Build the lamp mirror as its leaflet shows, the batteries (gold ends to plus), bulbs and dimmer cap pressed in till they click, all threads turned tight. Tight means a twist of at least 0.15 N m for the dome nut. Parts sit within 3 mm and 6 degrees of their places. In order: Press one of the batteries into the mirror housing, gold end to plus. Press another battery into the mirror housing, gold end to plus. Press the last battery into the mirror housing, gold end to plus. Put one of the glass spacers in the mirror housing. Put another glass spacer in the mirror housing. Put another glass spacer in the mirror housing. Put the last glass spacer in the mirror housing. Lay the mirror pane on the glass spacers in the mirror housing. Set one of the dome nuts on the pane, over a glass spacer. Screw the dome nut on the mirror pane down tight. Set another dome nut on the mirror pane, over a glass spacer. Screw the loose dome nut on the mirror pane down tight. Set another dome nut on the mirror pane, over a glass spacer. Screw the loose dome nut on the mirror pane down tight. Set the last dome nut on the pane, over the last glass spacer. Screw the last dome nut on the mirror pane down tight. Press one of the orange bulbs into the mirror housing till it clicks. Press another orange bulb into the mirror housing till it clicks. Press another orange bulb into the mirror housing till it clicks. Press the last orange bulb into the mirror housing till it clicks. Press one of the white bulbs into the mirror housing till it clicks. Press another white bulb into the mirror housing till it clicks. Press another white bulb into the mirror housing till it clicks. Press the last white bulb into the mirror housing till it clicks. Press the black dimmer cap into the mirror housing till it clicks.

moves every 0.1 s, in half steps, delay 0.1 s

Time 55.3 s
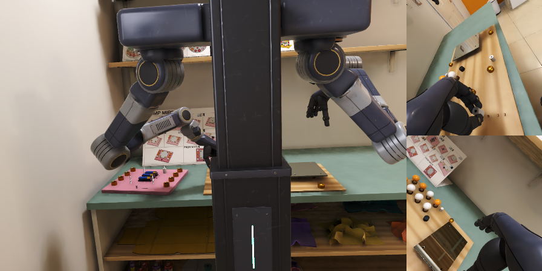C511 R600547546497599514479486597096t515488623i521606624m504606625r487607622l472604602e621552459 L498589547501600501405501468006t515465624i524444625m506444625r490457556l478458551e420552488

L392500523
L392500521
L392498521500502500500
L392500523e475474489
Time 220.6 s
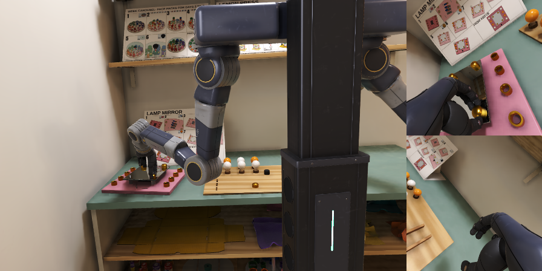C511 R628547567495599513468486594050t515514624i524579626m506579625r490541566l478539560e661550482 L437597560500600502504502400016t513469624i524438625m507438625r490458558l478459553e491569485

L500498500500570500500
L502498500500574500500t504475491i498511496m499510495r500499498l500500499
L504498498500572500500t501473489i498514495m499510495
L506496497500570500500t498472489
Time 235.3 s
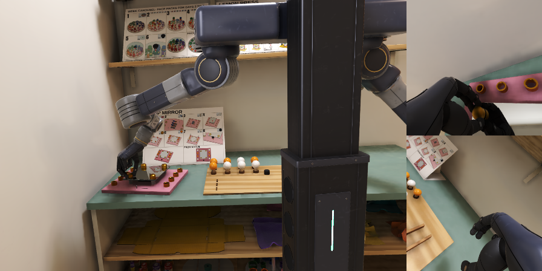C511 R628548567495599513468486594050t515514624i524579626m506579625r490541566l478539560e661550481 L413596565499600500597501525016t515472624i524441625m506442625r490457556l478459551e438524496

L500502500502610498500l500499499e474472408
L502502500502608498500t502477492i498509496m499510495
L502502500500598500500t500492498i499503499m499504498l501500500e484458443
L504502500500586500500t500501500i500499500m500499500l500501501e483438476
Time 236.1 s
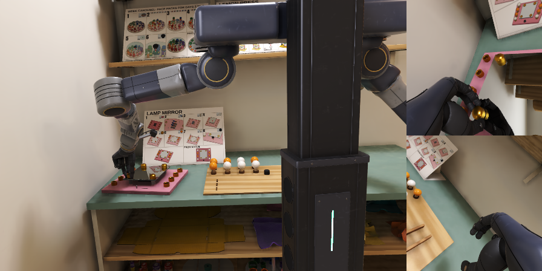C511 R628547567496599513468486594050t515514624i524579626m506579625r490541566l478539560e661550482 L413597566501600500570499428022t515475624i524437625m507439625r490457556l478459552e432515475

L502496498500400502500t501503500m500498500e517542565
L500496498500392502500
L500498500500388502500t501499500e531528599
L502498498498388502500t500498500
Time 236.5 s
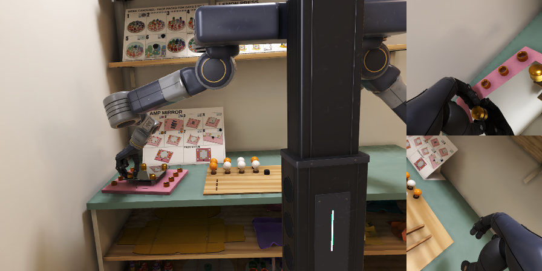C511 R628547567495599513468486594050t515514624i524579626m506579625r490541566l478539560e661550482 L413596566501600500599499485028t515478624i524435625m507436625r490457556l478459552e435522486

L502496498498388502500t500497500i500500501m499501500r500502506l501502505e545512608
L502498496500396500500t500494500i500503501r500503510l501502508
L500496498500406500500t500494500
L502498498498430500500t500494500m500501500
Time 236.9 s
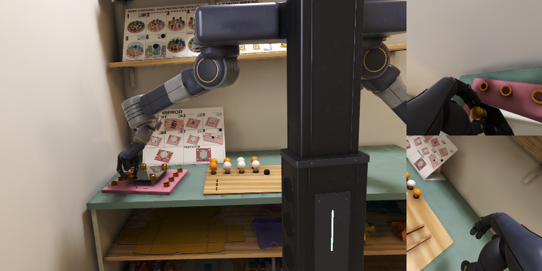C511 R628548568496599513468486594050t515514624i524579626m506579625r490541566l478539560e661550481 L413596566500600501579499562025t515475624i524435626m506436625r490459561l478461556e443525507

L504498498498494500500t500495499i499503499m500503499
L502498498500556500500t501486496i499507497m500508497r500499498l500500498e467500449
L500500496502586500500t501491497i499506498m500507497r500500497l501500497
L500498496500600500500t500491498i499507499m500507498e452492410
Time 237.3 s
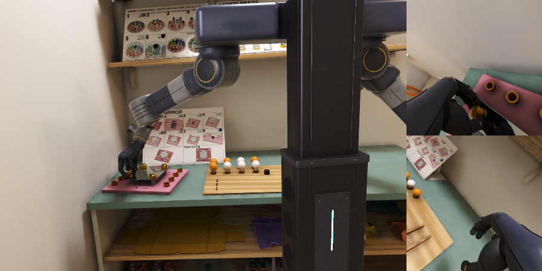C511 R628548568495599513468486594050t515514624i524579626m506579625r490541566l478539560e661550481 L413596566500600500573500569018t515470624i524438625m506437625r490460566l478461559e445525510

L500498498500608502500t500487497i499507499m500507498r500500497l501499497
L500498498500610502500t500485496i499508498r500500497e462478401
L502498498500608500500t499488497i499505498m500504498l501500498
L500500498500608498500t498498499i500501499m500501499r500500497l500500498e477468412
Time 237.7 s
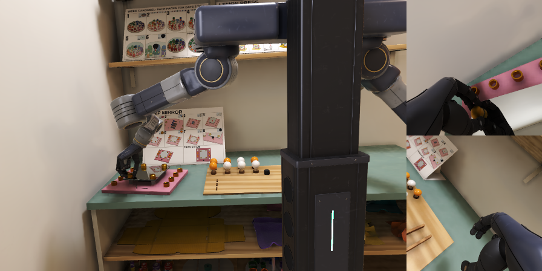C511 R628547567495599513468486594050t515514624i524579626m506579625r490541566l478539560e661550481 L413596566500600500600500496017t516471624i524439626m506439625r490460562l479460555e436523489

L500498498502604498500t499499500m500501500r500500499l500500499
L500500496502590500500t501500500i500501500m500501500r500500501l500500501e487460449
L502500498502574500500t500501500i500499500m500499500
L502498500502520500500t500503500i500498500m500498500e499498492
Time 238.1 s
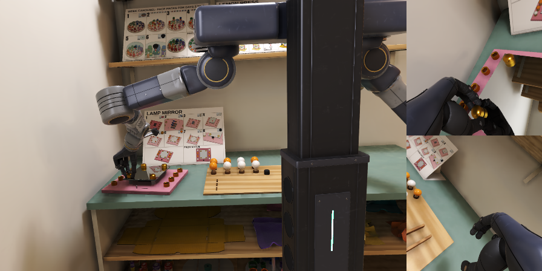C511 R628547567495599513468486594050t515514624i524579626m506579625r490541566l478539560e661550481 L413597566500600499570500428019t516471625i524438625m506438625r490460560l479460554e431515474

L502498500502458500500t500504500i500497500m500496500e513548505
L500498500500422500500
L498498500500402500500i499498500m500498500
L496498498500392500500t500499500i499498500m500498500e521538584
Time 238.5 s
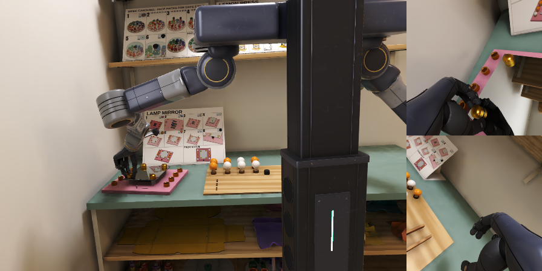C511 R628547567495599513468486594050t515514624i524579626m506579625r490541566l478539560e661550482 L413596566501600500585499448026t517475625i524434626m506434625r490460561l479460555e434523478

L498498498500388502500t499499500m500499500r500500502l500500502
L500498500498388502500e534518609
L500498498498388500500r500499503l500501502
L500498498500392500500t499497500i500503500m500502500r500500503l500500503
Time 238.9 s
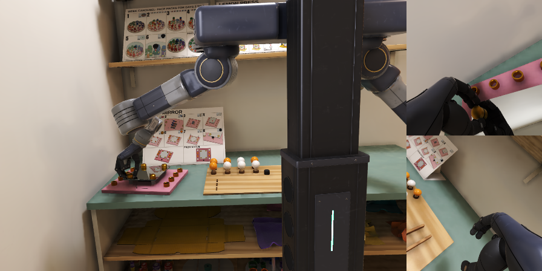C511 R628547567496599513468486594050t515514624i524579626m506579625r490541566l478539560e661550482 L413596566500600500598500518027t516474625i523433626m506433625r490460563l479460557e439527493

L502500498498402500500t500492498i500504499m500504499r500500502l500500502e551494599
L502498498498414500500t499498500i500502500m500502500
L502498498500466500500t500495499i500503499m500502499
L502498498500534500500t502485496i499507498m500506498r500500498l501500498
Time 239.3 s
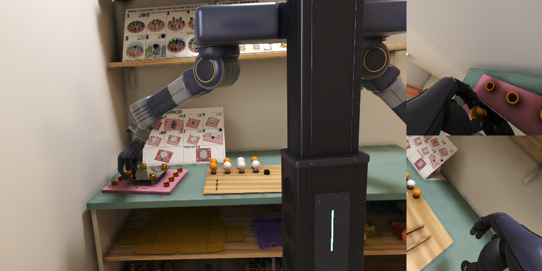C511 R628547567496599513468486594050t515514624i524579626m506579625r490541566l478539560e661550481 L413596566500600500560500580021t515471624i523436625m506436625r490460566l478461559e449527514

L500498496500576500500t503474491i498513496m500512495r500500497e460510428
L500498496500596500500t503473489i498513495m499513494l501500497e452500410
L500498496500606502500t502473490i498512496m499512495r500500497
L500498496500610502500t501475491i499511497m500510496r500500497l501500498e461488397
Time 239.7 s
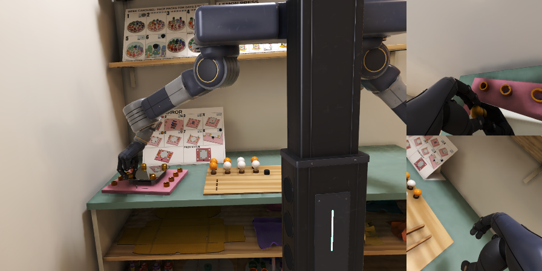C511 R628547567495599513468486594050t515514624i524579626m506579625r490541566l478539560e661550481 L413597566501600500589499545016t516469624i523439625m506438624r490460563l479461557e442528502

L498498496500610500500t499477492i499510497m501509497l500500498
L498498498500610500500t498480493i499509497m501508497r500500497l500500498e474472404
L498498498502608500500t499487496i499505498m500505498r500500498
L498498498502596500500t500496499i499501500m499502499r500500501l500500501e482456440
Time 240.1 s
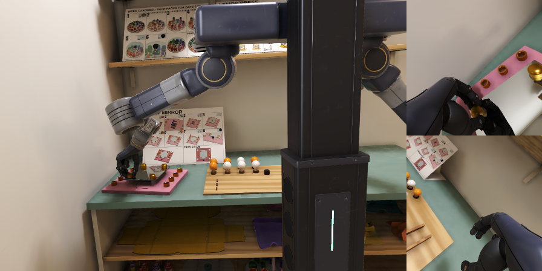C511 R628547567495599513468486594050t515514624i524579626m506579625r490541566l478539560e661550481 L413597566500600499593500465016t517469624i524439625m506437625r490460560l479461554e435524480

L500500498500586500500t501501500i500499500m499500500e479434472
L498498498500562500500t500502500i500498500m500498500
L498498498502528500500t500503500i500497500m500497500
hold
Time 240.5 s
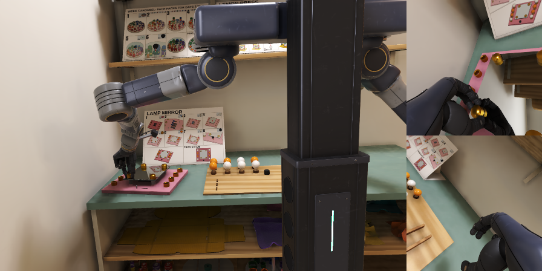C511 R628547567495599513468486594050t515514624i524579626m506579625r490541566l478539560e661550482 L413597566500600499555499417019t518470624i524437625m505436625r491460561l479461555e431513472

hold
Lm500500499
Lt499501500i500499500m501500500r500500502l501500501
L500498500t498501500m501499500l500500502
Li500499500r500499503
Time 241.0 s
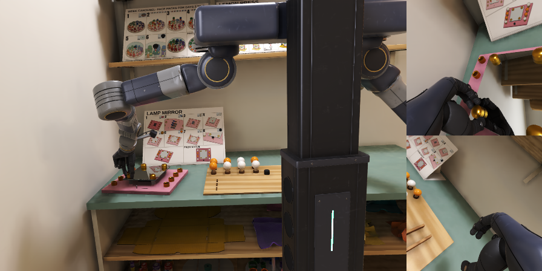C511 R628547567496599513468486594050t515514624i524579626m506579625r490541566l478539560e661550482 L413597566500600500553500415024t517473624i524434625m506434624r491460562l479461556e431513471

L502496500i500499500r500500502l500500502
Lt499501500r500500502l500500502
Lr499500502
hold
L502498498500496500500
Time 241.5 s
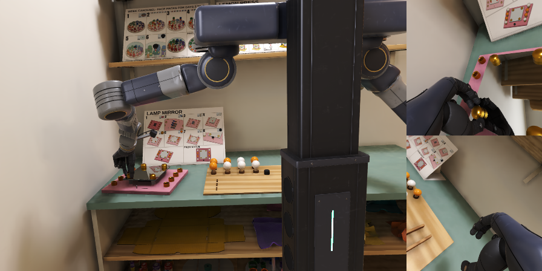C511 R628547567496599513468486594050t515514624i524579626m506579625r490541566l478539560e661550481 L413596566500600500553500415026t515473624i524433625m506433625r490460565l478461559e431513472

L502500500500468500500e510538501
L502498500500438500500l501500501
L500498498500418500500
L500498498500402502500
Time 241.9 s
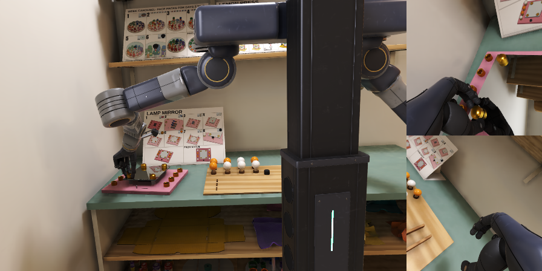C511 R628547567496599513468486594050t515514624i524579626m506579625r490541566l478539560e661550481 L413596566501600500571499430026t515474624i524433625m506433625r490460566l478461559e433519472

L500498500500392502500e523538586
L500498500500390500500
L500498498498390500500e533516607
L502500498498388500500
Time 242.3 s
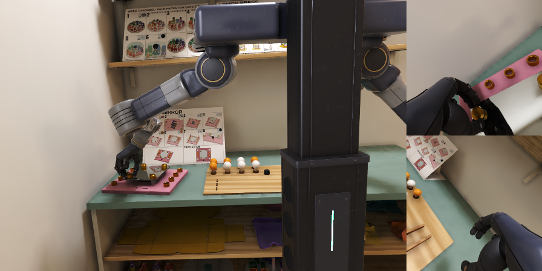C511 R628547568496599513468486594050t515514624i524579626m506579625r490541566l478539560e661550481 L413596566501600501600499500026t515474624i524433625m506433625r490460566l479461560e438528488

L502498498498394500500t500495500i500504500m500504500
L504500498498406500500e547490600
L502498498498418500500i500504500
L502496498498472500500t501496499i499501500m500501500l500500499
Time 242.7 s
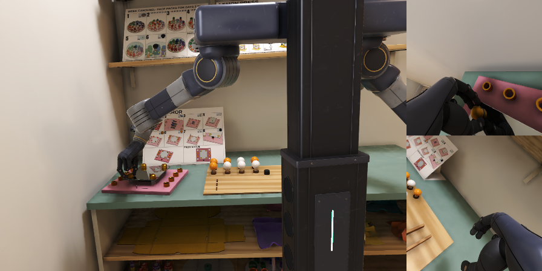C511 R628548568496599513468486594050t515514624i524579626m506579625r490541566l478539560e661550481 L413596566500600500565499576021t515471624i524436625m506435625r490460566l479461560e449528515

L502498498500542500500t502485495i499505498m500506497r500500497l500500498
L500500496502580500500t502484494i499507497m499507496l500500497e457512420
L499498494500596502500t501484495i499509497m499509497
L500498496500606502500t500482494i499509497m500509497r500500497l501499497e458498402
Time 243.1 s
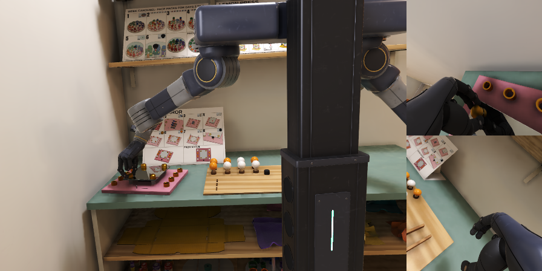C511 R628547567495599513468486594050t515514624i524579626m506579625r490541566l478539560e661550481 L413596566501600500580499560017t516469624i524437625m506436624r490460564l479461558e445529506

L500498498500610500500t500477492i498511497m500510496
L500498498500610500500t500474490m500511495r500500497l501499498e467482399
L498498498500610500500t500475491r500499497l500500498
L498498498500608500500t500484495i499507498m500507497r500500499e479464418
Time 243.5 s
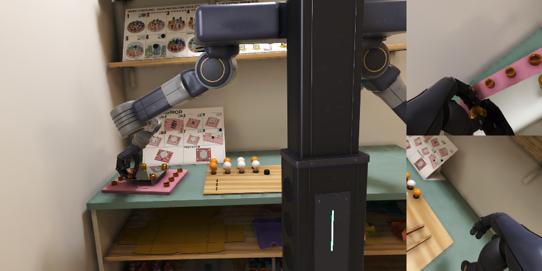C511 R628547567495599513468486594050t515514624i524579626m506579625r490541566l478539560e661550481 L413597566500600500598500483016t517469624i524439625m506437624r490460561l479460555e437528484

L498498498502598500500t500496499i500501499m500502499r500500501l500500501
L498498498502584500500t500501500i500499500m500499500e482450464
L498498498502534500500t500502500i500497500m500497500e494486485
L498496500502470500500e514542503
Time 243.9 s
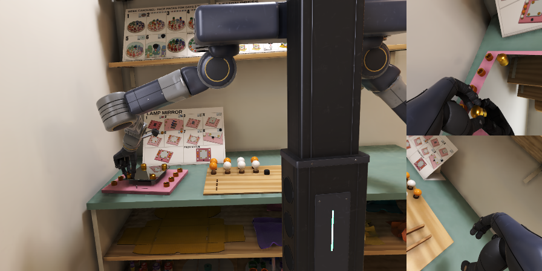C511 R628547567495599514468486594050t515514624i524579626m506579625r490541566l478539560e661550481 L413597566500600499561499421018t517470624i524438625m505437624r490460561l478460555e433519471

L498496500500428500500
L500498500500406500500
L500498500500394502500e521532582
L500498498500390502500
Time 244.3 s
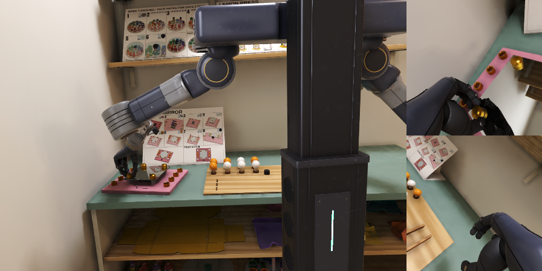C511 R628547567496599513468486594050t515514624i524579626m506579625r490541566l478539560e661550482 L413596566501600500593499464022t517472624i524436625m505434624r490460561l478459555e437530480

L498498500498390502500e529512608
L500500498498390500500t500499499
L500498500498392500500t498500500i500502501m501503501r500500505l500501504
L502498498498402500500e543484604
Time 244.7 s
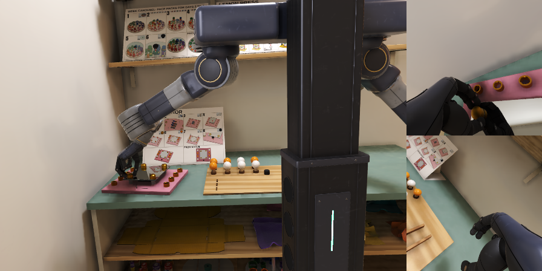C511 R628548568495599513468486594050t515514624i524579626m506579625r490541566l478539560e661550482 L413596566501600501590499544023t516472624i524436625m505434624r490460561l478460555e445532503

L502498498498412500500i500499500m501498500
Lt501489497i499504498m500504498r500499500l501500500
L502498498500522500500t502478493i498509496m499509496r500500497l501500498
L500498496502570500500t503471489i498514495m499514494
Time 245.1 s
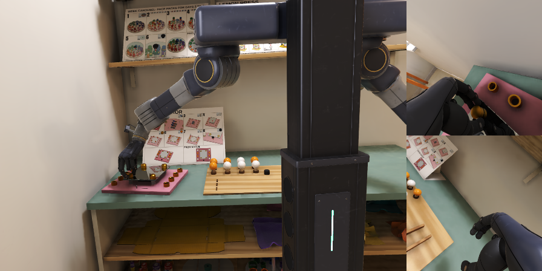C511 R628548568496599513468486594050t515514624i524579626m506579625r490541566l478539560e661550481 L413596566500600500558500581021t515471624i524436625m506435625r490460566l478460559e450529515

L500498496502594500500m500512495r500500497l501500497e456514408
L500498496500606502500r500500497
L500498498500610502500i498512496l501500498e463496395
L500498498500610500500t501475491m499510496r500500497l500500498
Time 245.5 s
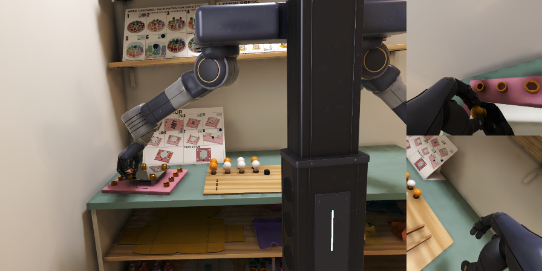C511 R628547567495599513468486594050t515514624i524579626m506579625r490541566l478539560e661550481 L413596566500600500595500530016t516469624i524438624m506438624r490460562l479460556e442533496

L498498498500610500500t501477492i498511497m499509497l500500498e473480400
L498498498500610500500t501482494i498508497m500507497
L498498498502600500500t500493498i499503499m501502499r500500501l501500500e481462432
L500498498502590500500t500501500i500499500m501499500l500500501
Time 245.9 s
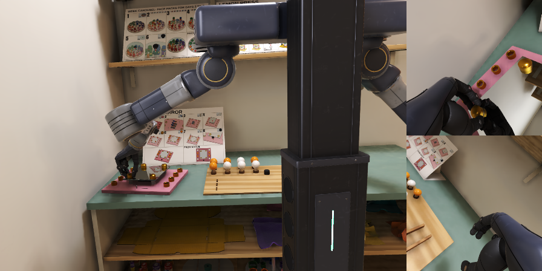C511 R628547567495599513468486594050t515514624i524579626m506579625r490541566l478539560e661550481 L413596566501600499587499450016t516469624i524438625m505438624r490460560l479460554e437529475

L498498498502554500500t499502500i500498500m501498500
L498498500502488500500t499502500i500498500m500498500l500500501
L500496500500440502500e511528525
L502496500500414502500m500499500
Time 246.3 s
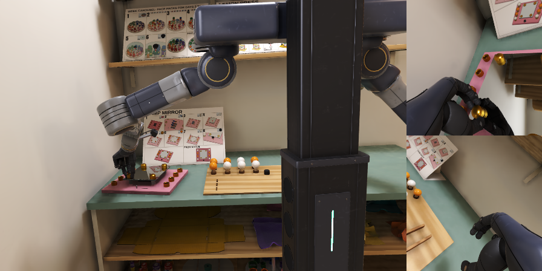C511 R628547567496599513468486594050t515514624i524579626m506579625r490541566l478539560e661550481 L413597566501600500566499425021t516472624i524436625m507436624r490460561l479460555e435524470

L500496500500398502500e518534575
L498498500500390500500
L500498500500388500500i500501500e527516606
L502500498498388502500
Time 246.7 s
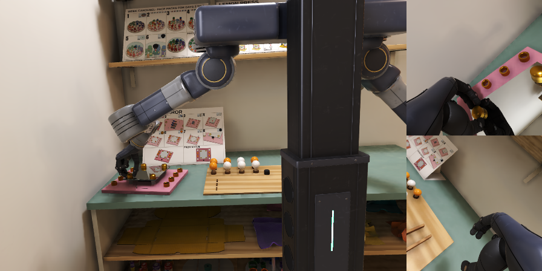C511 R628548567495599513468486594050t515514624i524579626m506579625r490541566l478539560e661550482 L413596566501600500599499487023t515473624i524435625m506435624r490460561l479460555e439532484

L500498498498390502500t500501500i500500501m500501501r500500505l500501505e540496614
L502498498498398500500t500498500m500500501l500501504
L502496500500410500500t501489498i499503499m500504499r500500502l500500502
L502498498500436500500t502478494i498510497m499509496r500499498l501499498
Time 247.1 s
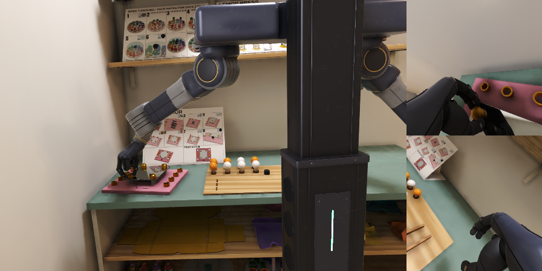C511 R628547568496599513468486594050t515514624i524579626m506579625r490541566l478539560e661550481 L413596566500600500577500564024t515473624i524435626m507435625r490460565l479461558e447532507

L502500498498502500500t503471489i498514495m499513494r500500497
L500498496500560500500r500500497l501499497e468512443
L499498494500588500500m500514495r500500497
L499498494500602500500t502475490m500513495l500500498e460510402
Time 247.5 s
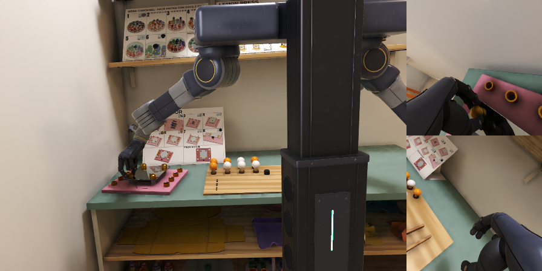C511 R628548568495599513468486594050t515514624i524579626m506579625r490541566l478539560e661550481 L413596566500600500574500568016t516468623i523438624m506437624r491460562l479460556e447531509

L500498496500608500500t501476491i498511497m500511496r500500497l500500498
L500498498500610500500t500478492i499509497m499510496l500500498e467492393
L498498498500612500500t500482494i499507498m499508497r499499497l500499498
L498498496502612500500t500485495i499505498m499506497r500500498e476474404
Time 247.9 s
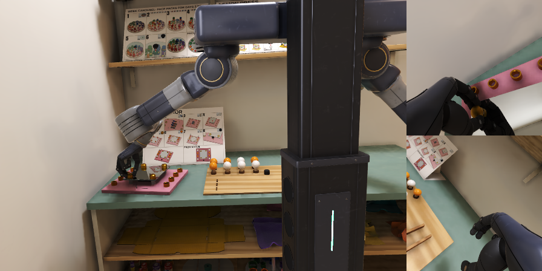C511 R628547567495599513468486594050t515514624i524579626m506579625r490541566l478539560e661550481 L413596566501600500600499495016t516469624i523438625m506437625r491460559l479460554e440532487

L498498496502604500500t500493498i499502499m500503499r500500499
L498498498502592500500t501500500i499500500m501500500r500501501l500501501e480456448
L498498498502576502500t500502500i500499500m501499500
L498498498502544502500t500502500i500498500m500497500
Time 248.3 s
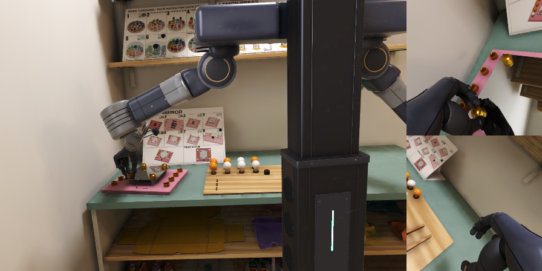C511 R628547567495599513468486594050t515514624i524579626m506579625r490541566l478539560e661550481 L413596566501600499568499427018t517470624i523437625m506437625r490460558l479459552e435525470

L498498498502516500500t499502500i500498500m500497500
Li500498500
Li500499500
L502498500500492500500
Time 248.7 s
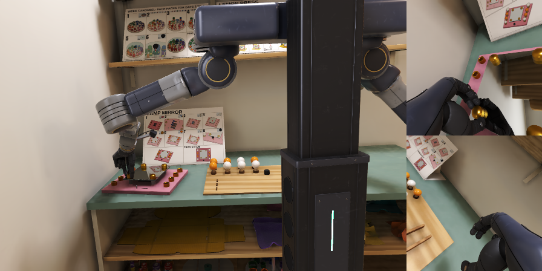C511 R628547568495599513468486594050t515514624i524579626m506579625r490541566l478539560e661550482 L413596566500600500552500415024t517473624i523435625m506434625r490460559l478460553e434522468

L502498500500464500500
L502498500500436500500e513534525
L500496500500416500500
L500496500500402502500t499500500r500500502l501500502e517534569
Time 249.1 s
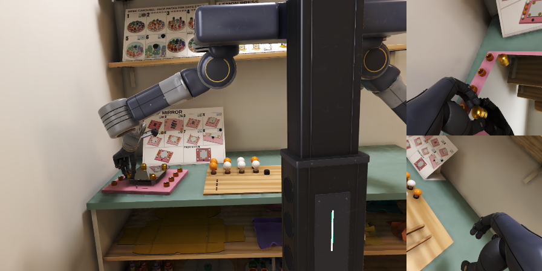C511 R628547567496599513468486594050t515514624i524579626m506579625r490541566l478539560e661550482 L413596566501600500572499431024t516473624i523435625m506433625r490460559l478460553e435526471

L500498498500392502500
L500500498498390502500e527520604
L502500498498390500500r500500501l500500501
L502498500500388500500e538498615
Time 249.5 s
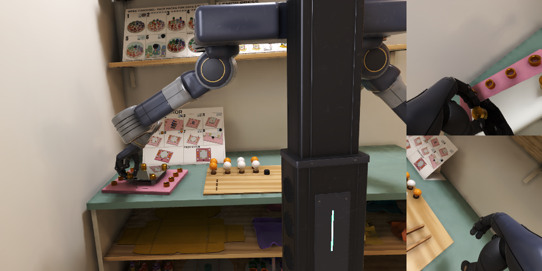C511 R628547567496599513468486594050t515514624i524579626m506579625r490541566l478539560e661550482 L413596566500600500600500502025t516474624i523435625m507433625r490460561l479460555e440533488

L502498498498394500500i501503501m500504500r500500505l500501504
L502496498498406500500
L504500498498422500500i500498500m500499500
L502498498500480500500t500491498i499502499m500502499r500499501
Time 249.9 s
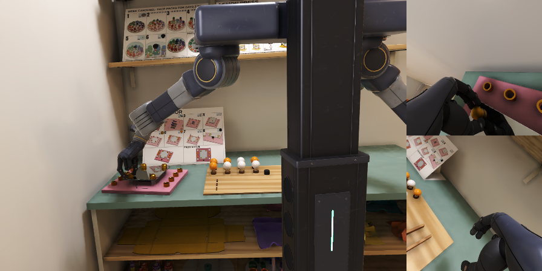C511 R628548568496599513468486594050t515514624i524579626m506579625r490541566l478539560e661550481 L413596566500600500569500572023t516473624i524436626m507436625r490460565l479461558e449531510

L502498498500546500500t501481495i499506497m499507497r500499498l500499498e473510455
L500498496500582500500t502473491i498512496m499513495r500500497l501500497
L500500496500598500500t502473489i499512496m499513494r500500497l501500497
L500498496500608500500m500513495r500500497l501499498e461506395
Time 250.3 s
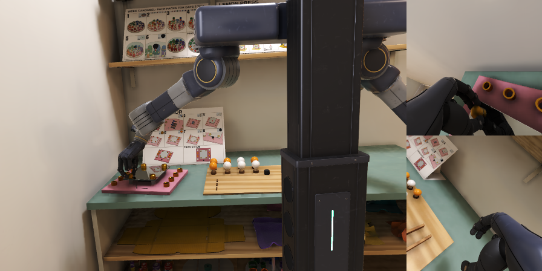C511 R628548567495599513468486594050t515514624i524579626m506579625r490541566l478539560e661550481 L413596566500600500581500559016t517468624i523438624m506437625r490460564l479461558e446532505

L500498496500612500500t501474490m500512495r500500497l500500498
L498496496500612500500t500476491i498510497m500511496r500500497l500500498e471486394
L498496496502610500500t500478492i498508498m500510496r500500497l500500498e476476402
L498498496502606500500t500486496i499505499m500506498r500500499e479466418
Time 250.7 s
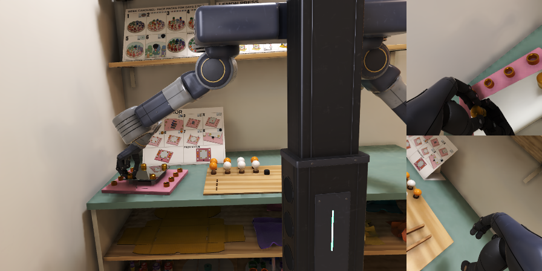C511 R628547567495599513468486594050t515514624i524579626m506579625r490541566l478539560e661550481 L413596566501600499595499470016t517468624i524439624m506437625r491460560l479461554e438531477

L498498498502596500500t500497499i500501499m500501499r500500501l500500501
L498498498502582500500t500501500i501499500m500499500e482456464
L498498498502528502500t500502500i500498500m500497500
L498496498500462502500i500498500r500500501
